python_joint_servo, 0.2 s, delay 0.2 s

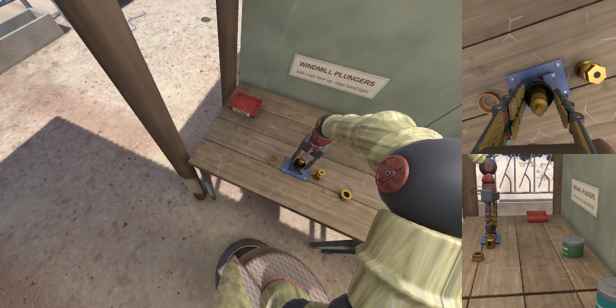R joints -33 15 30 93 0 42 23, 496 304 959, -1 0 -100, 16 -99 0, 49. Torso joints 243. Base. Camera 18 245 1715, 30 36 -88, 76 -65 0
arm.servo_j([-0.576, 0.262, 0.525, 1.621, 0.004, 0.739, 0.409])
arm.gripper.move(0.049)
torso.move(0.243)
base.move(0.000, 0.000, 0.000)

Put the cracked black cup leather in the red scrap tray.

arm.servo_j([-0.576, 0.243, 0.510, 1.624, 0.004, 0.771, 0.409])
arm.gripper.move(0.044)
